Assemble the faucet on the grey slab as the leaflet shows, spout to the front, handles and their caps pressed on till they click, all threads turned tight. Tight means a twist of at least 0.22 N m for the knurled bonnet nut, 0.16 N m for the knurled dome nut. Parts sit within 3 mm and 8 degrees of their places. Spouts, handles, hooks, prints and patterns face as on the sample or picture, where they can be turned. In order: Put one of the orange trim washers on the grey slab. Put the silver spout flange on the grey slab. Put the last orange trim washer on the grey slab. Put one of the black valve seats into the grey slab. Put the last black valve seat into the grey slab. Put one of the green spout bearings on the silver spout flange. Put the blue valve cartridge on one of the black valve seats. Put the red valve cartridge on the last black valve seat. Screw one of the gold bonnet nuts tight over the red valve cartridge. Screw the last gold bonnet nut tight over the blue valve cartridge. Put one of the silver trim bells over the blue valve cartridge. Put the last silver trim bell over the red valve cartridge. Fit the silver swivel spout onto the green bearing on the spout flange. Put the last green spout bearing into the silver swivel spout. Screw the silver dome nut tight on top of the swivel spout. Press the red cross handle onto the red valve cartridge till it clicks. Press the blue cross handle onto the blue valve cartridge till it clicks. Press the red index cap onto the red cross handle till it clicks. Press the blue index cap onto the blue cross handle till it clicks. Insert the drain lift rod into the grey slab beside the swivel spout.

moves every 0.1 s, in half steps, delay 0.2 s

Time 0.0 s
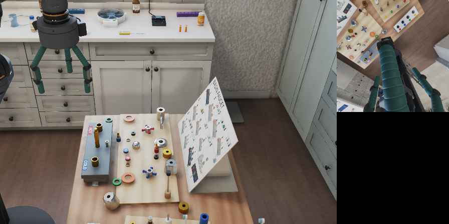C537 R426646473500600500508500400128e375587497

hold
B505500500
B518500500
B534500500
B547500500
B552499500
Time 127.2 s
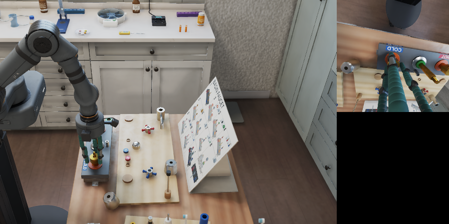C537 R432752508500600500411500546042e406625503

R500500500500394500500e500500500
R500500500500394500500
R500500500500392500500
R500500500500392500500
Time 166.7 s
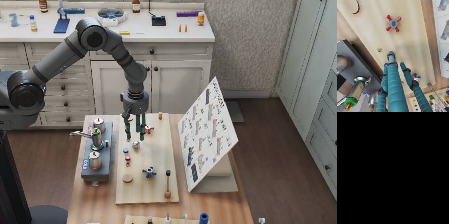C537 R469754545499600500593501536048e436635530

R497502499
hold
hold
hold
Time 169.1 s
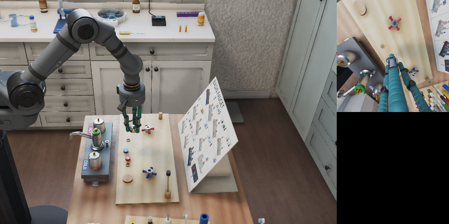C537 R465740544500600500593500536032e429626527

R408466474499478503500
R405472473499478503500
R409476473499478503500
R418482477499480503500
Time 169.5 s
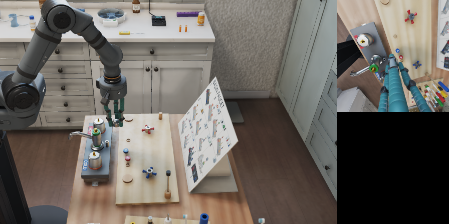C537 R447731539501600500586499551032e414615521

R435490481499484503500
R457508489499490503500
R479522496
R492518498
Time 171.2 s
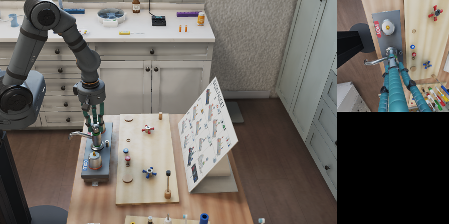C537 R430734534500600500578500562032e403611517

R500504500501606502500
R500504500500608500500
R500504500500608500500
R500502500500608500500e495506498
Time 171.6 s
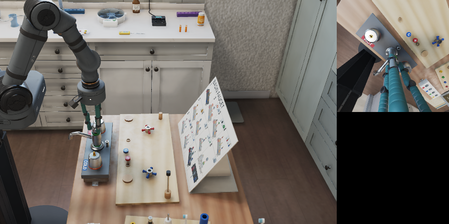C537 R430735534500600500600500498032e403611517

R500502500500608500500
R500502500502608499500
R500502500502608499500
R500502500500608500500
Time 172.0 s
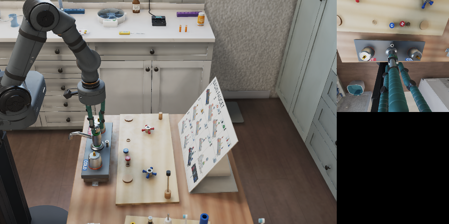C537 R430735534500600500569500427032e402612517

R500502500500608500500
R500502500502608499500
R500502500502608499500e490506494
R500502500500608500500
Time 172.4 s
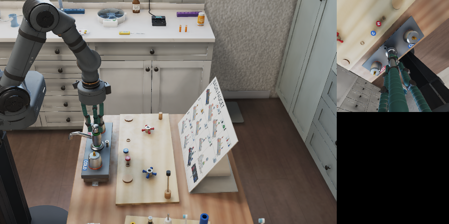C537 R430735534500600500496500400032e402612516

R500502500500606500500
R500502500500606500500
R500502500500606500500
R500502500500608500500
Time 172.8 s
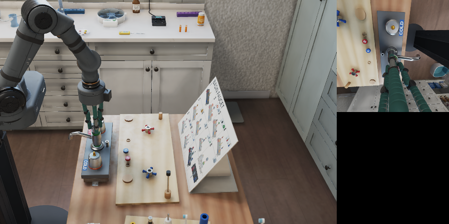C537 R430735534500600500426500433032e401613516

R500502500500608500500
R500502500500606500500
R500502500500606500500e489508497
R500502500500608500500
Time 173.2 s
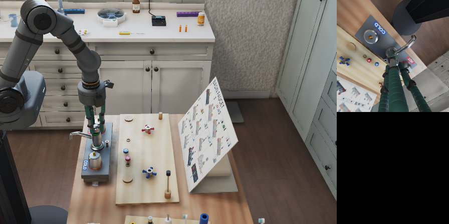C537 R430735534500600500400500505032e400614515

R500502500500600500510
R500502500500566500507
R500502500500522500500
R499500498500462500500
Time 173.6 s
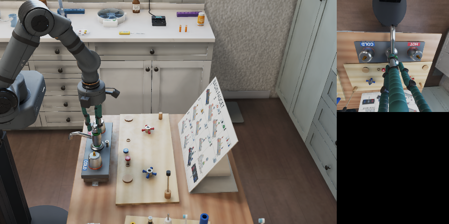C537 R430735534500600500432500573033e399615515

R499498498500414500500
R500500500500392500500
R501500502500388500500
R501500502499386498500
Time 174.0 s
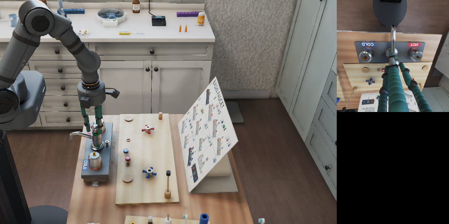C537 R430735533500600500419500559039e399615515

R502500499499386498500
R499500498500388500500
R500500500500388500500
R500500500500388500500e503500501
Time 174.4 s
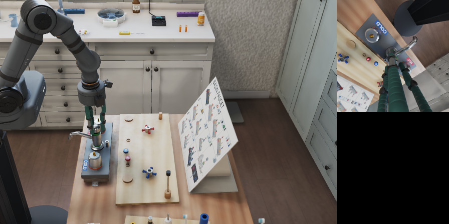C537 R430735534500600500402500479039e400613516

R500500500500388500500
R500500500500388500500
R500500500498386501500
R501500502498386501500
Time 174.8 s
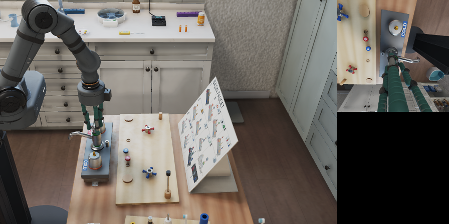C537 R430735534500600500449501414039e401613516

R500500500500388500500
R500500500500388500500
R500500500500388500500e501504502
R500500500500388500500
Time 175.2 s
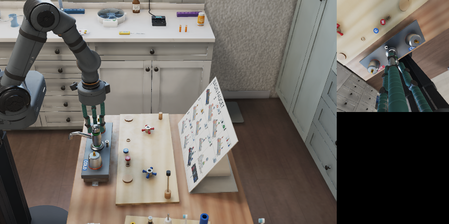C537 R430735534500600500530500405039e402612517

R499500498500388500500
R500500500500386500500
R501500502498386501500
R500500500498388501500
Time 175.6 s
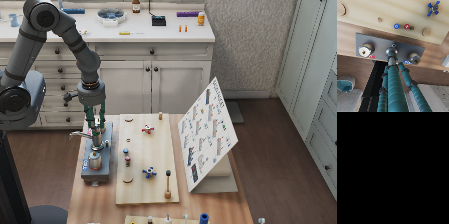C537 R430735534500600501591500458039e402612516

R500500500500388500500
R500500500500388500500
R500500500500386500500
R500500500500386500500
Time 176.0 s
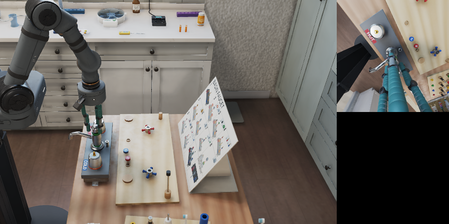C537 R430735534500600500592500539039e404611517

R500500500500388500500e495502496
R500500500500388500500
R499500498500396500500
R500500500500434500500
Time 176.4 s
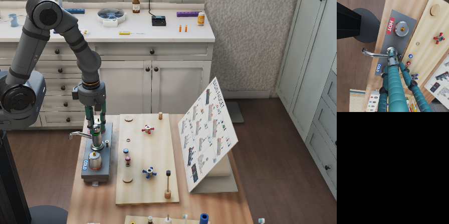C537 R430735534500600500532500595039e404611517

R501500502500474500500
hold
hold
R500500500499498498488
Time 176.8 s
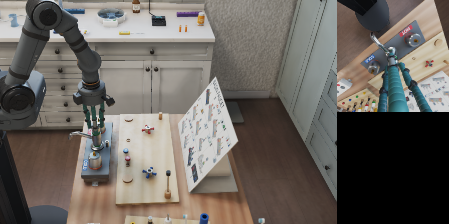C537 R430735534500600500482500598039e404611517

R502500499500502500500
R500500500500542500500
R500500500500586500500
R500500500500608500500
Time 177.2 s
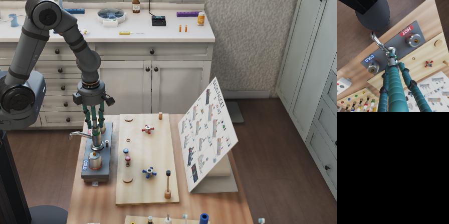C537 R430735534500600500482500598034e404611517

R500500500500614500494
R500500500500614500500
R500500500500612500500
R500500500500612500500
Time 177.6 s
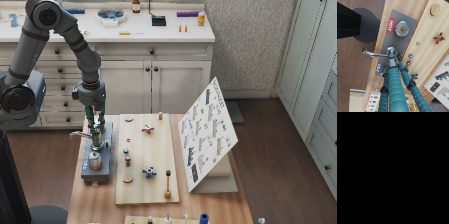C537 R430735534500600500551500586032e404611517

R500500500500614500500
R500500500500614500500e492504493
R500500500500612500500
R500500500500612500500
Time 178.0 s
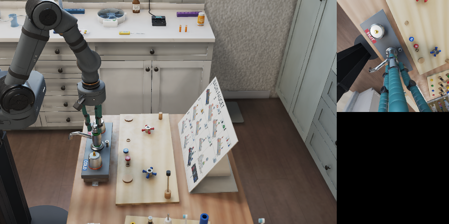C537 R430735534500600500598500520032e404611517

R500500500500614500500
R500500500500614500500
R500500500500612500500
R500500500500612500500
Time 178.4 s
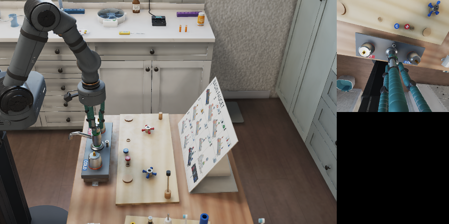C537 R430735534500600500580500440032e403612517

R500500500500612500500
R500500500500614500500
R500500500500614500500
R500500500500612500500e486510496
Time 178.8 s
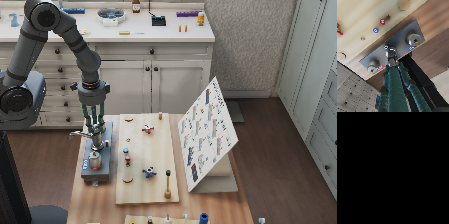C537 R430735534500600500510500401032e403612517

R500500500500612500500
R500500500500612500500
R500500500500614500500
R500500500500614500500
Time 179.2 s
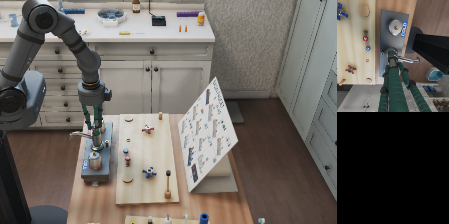C537 R430735534500600500433500426032e401613516

R500500500500612500500
R500500500500612500500
R500500500500614500500
R500500500500614500500e489510497
